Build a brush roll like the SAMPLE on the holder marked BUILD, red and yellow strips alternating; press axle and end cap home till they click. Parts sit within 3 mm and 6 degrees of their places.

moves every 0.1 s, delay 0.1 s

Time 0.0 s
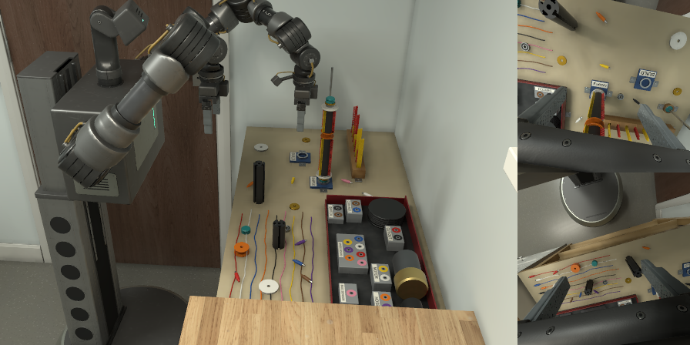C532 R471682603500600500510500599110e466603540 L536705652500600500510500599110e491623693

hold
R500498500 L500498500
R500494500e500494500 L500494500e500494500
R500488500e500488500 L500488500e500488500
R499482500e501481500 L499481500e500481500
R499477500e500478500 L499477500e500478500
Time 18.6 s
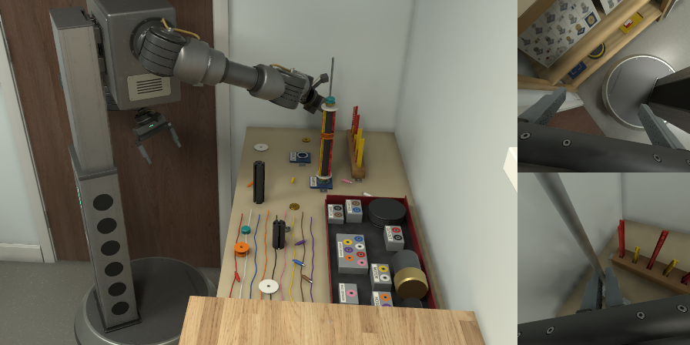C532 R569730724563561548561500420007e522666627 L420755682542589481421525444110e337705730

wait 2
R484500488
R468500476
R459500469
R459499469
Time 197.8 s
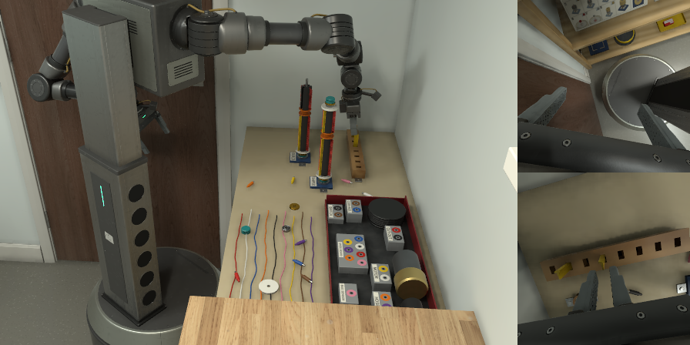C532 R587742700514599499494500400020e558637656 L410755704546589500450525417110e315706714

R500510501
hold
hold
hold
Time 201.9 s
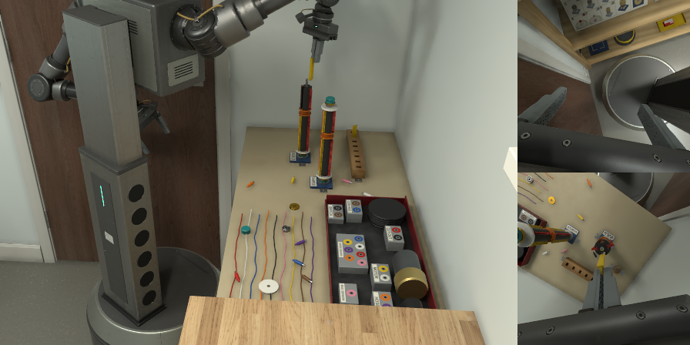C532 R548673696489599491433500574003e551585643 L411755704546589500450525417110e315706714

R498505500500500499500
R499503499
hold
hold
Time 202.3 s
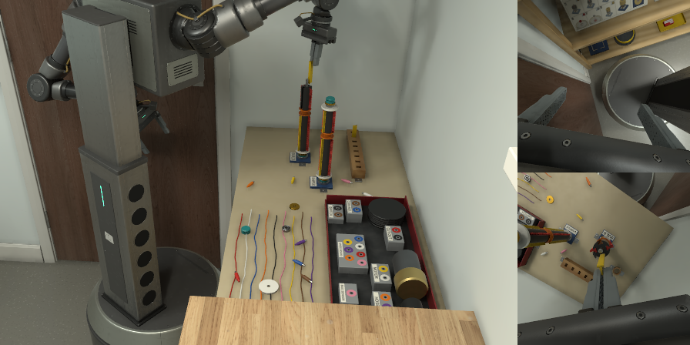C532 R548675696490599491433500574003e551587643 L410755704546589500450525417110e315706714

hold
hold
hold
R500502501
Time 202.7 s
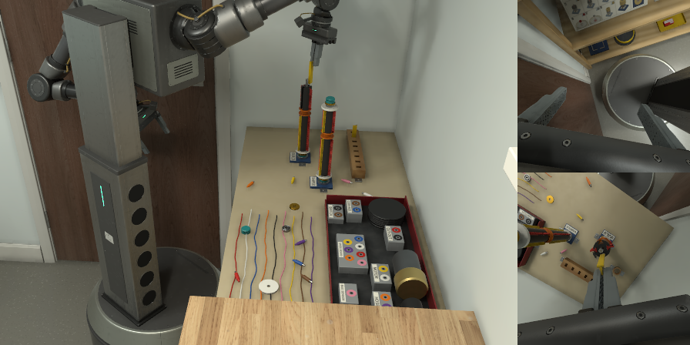C532 R548675696490599491433500574003e551587643 L410755704546589500450525417110e315706714

R500504501
R500506501
R500507500500501500500
hold
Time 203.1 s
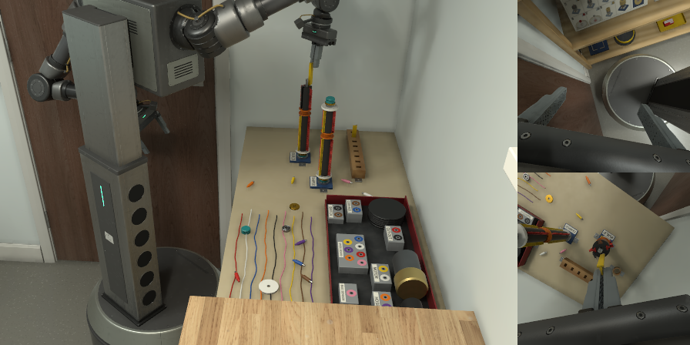C532 R548677696490599491433500574003e552588644 L410755704546589500450525417110e315706714

hold
hold
R500517500
R500534500e506516507
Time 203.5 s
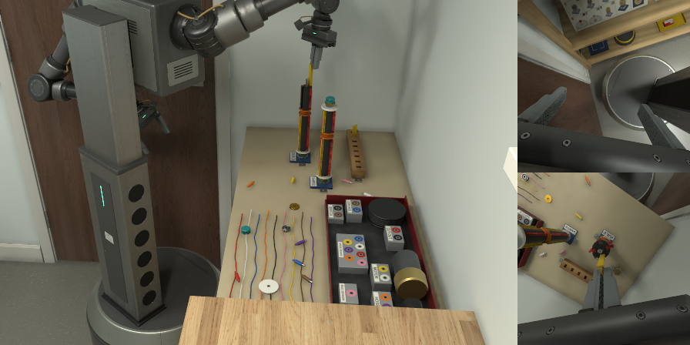C532 R548678696490599491433500574003e552588644 L410755704546589500450525417110e315706714

R500543500e509525508
R501539501e511531504
R500529500
R500517499
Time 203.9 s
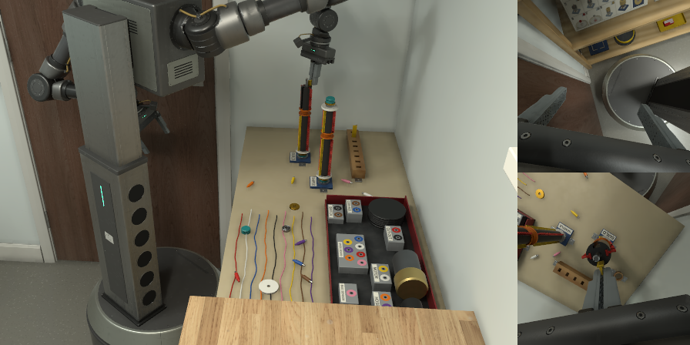C532 R548695696490599490433500574003e556600647 L410755704546589500450525417110e315706714

R499507499
R499502500
hold
hold
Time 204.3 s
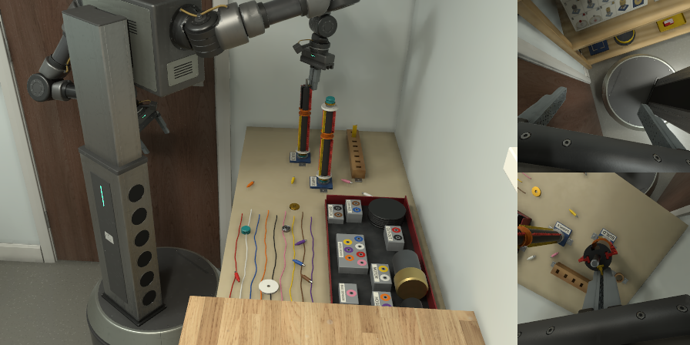C532 R548696696490599491433500574003e557601647 L410755704546589500450525417110e315706714

hold
R500500500500499500511
hold
R500500500500500500500
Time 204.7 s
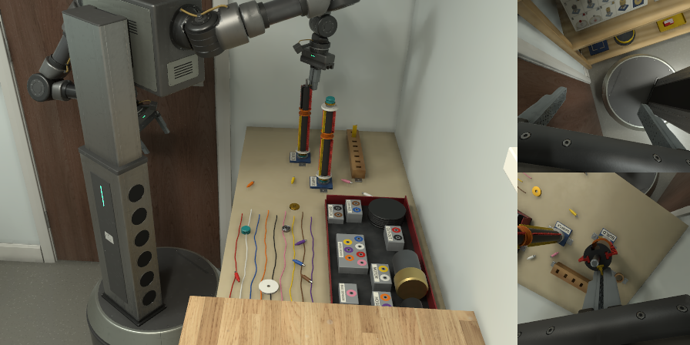C532 R548696696490599490433500574011e557601647 L410755704546589500450525417110e315706714

hold
R501493500
R503479502
R509477505500493500506
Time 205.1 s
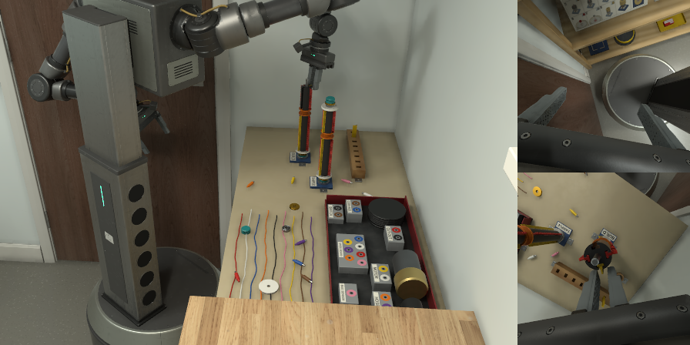C532 R548695696490599490433500574014e556601647 L410755704546589500450525417110e315706714

R518488511500480500500
R524505513500469500500
R525516514500464500500e495502526
R523522512500462500500
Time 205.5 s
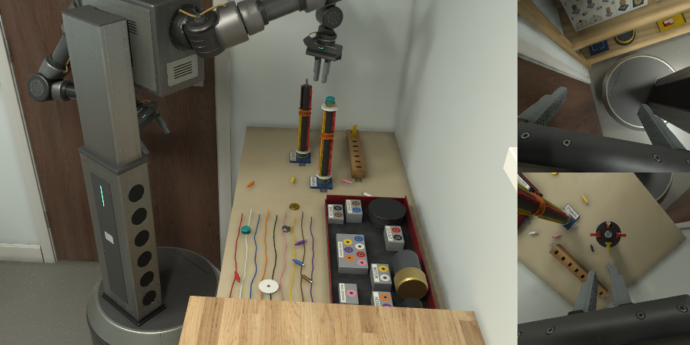C532 R556693701493599488411500546020e554598653 L410755704546589500450525417110e315706714

R521523510500462500500e498513522
R520524509500462500500e500518517
R521526510500462499500e502524514
R522528511500462499500e501523515
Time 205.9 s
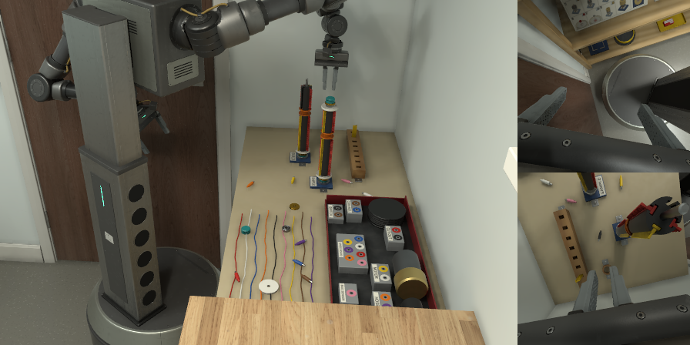C532 R565702705500599486400500496020e554605661 L410755704546589500450525417110e315706713

R522528512500462500500e501524513
R521528512500462500500e501524510
R520528512501462500500e501526509
R521527511501462499500e501526507
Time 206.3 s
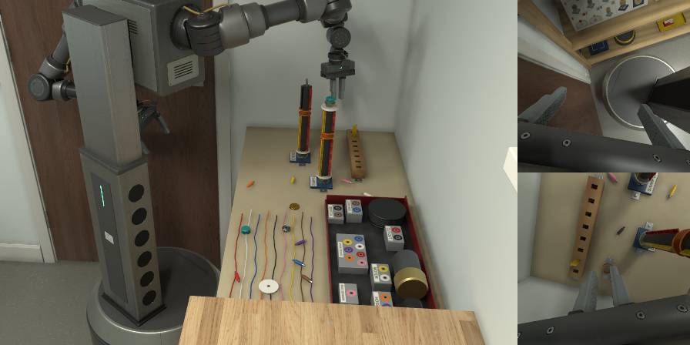C532 R573714710507599488416499447020e554615666 L410755704546589500450525417110e315706714

R521527512501462499500e501529506
R521528512500462500500e500528506 Le500499500
R521528512500462500500e499527507
R520528512500462500500e497526508
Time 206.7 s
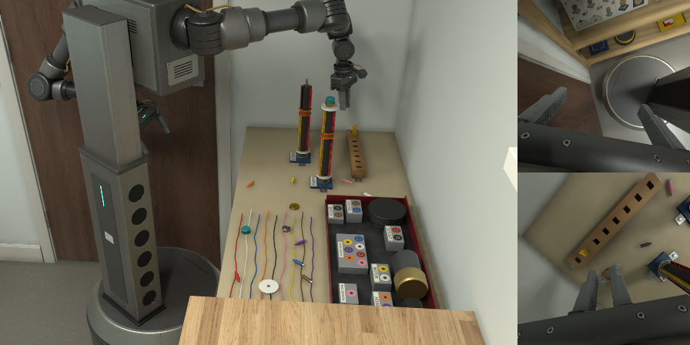C532 R582725714512599493454499411020e554626670 L410755704546589500450525417110e315705714

R519526512501462499500e498524506
R515527509501469499500e497523506
R510529506500482499500
R505524503500493500500
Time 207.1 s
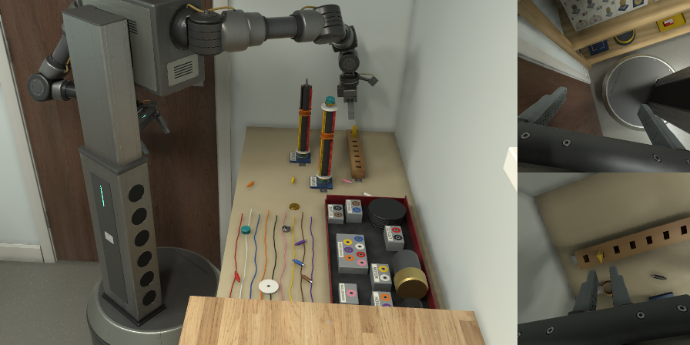C532 R588736718514599499493500400020e552635673 L410755704546589500450525417110e315705714

R502514502
hold
hold
hold
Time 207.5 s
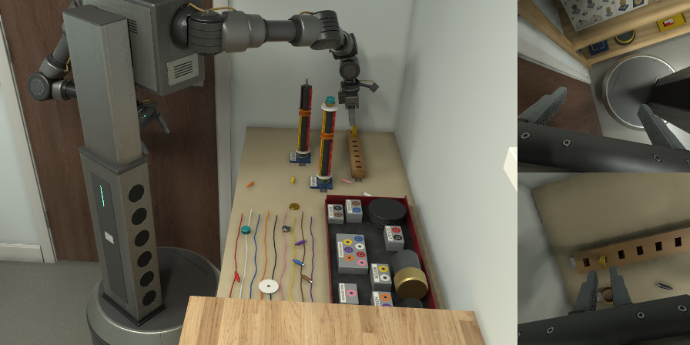C532 R588740719514599499494500400020e551638674 L410755704546589500450525417110e315705714

R499508499
R499517499
R499517499
R501510500
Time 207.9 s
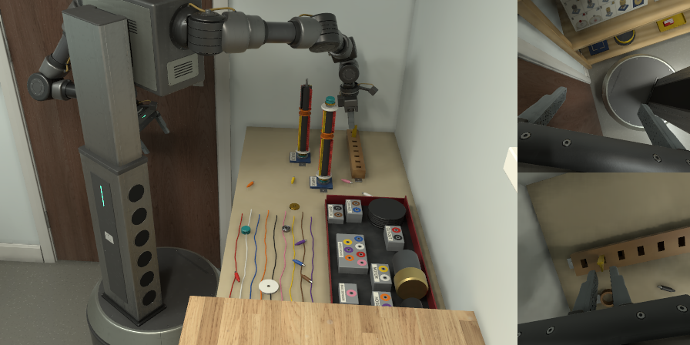C532 R588744718513599499494500400020e550642675 L410755704546589500450525417110e315705714

hold
R500501500
hold
R499500500500500500480
hold
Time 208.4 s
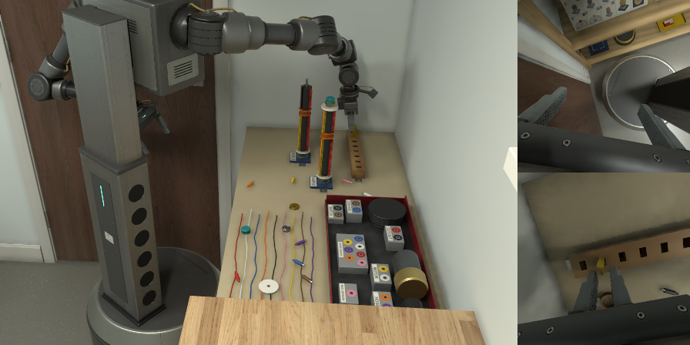C532 R588745718514599499494500400020e549643675 L410755704546589500450525417110e315705714

hold
hold
hold
hold
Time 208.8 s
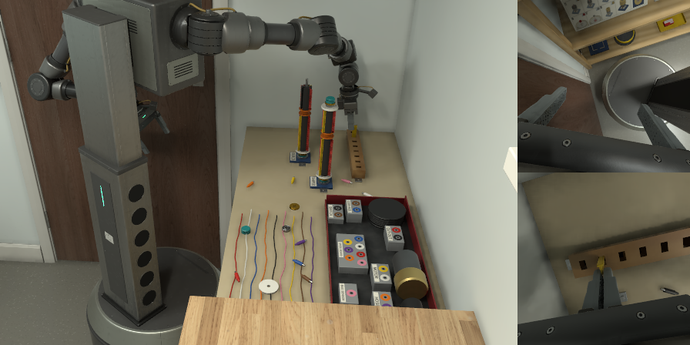C532 R588745718514599499494500400003e550643675 L410755704546589500450525417110e315705714

R500491500
R500475499
R498459498
R495451494
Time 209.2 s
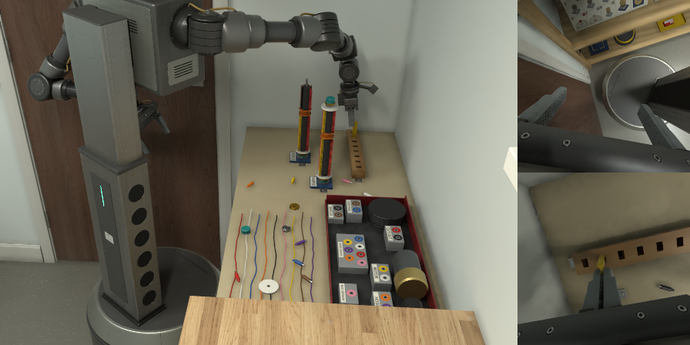C532 R588737718514599499494500400003e552636672 L410755704546589500450525417110e315705714

R492447491
R490447488
R489447487
R488447487
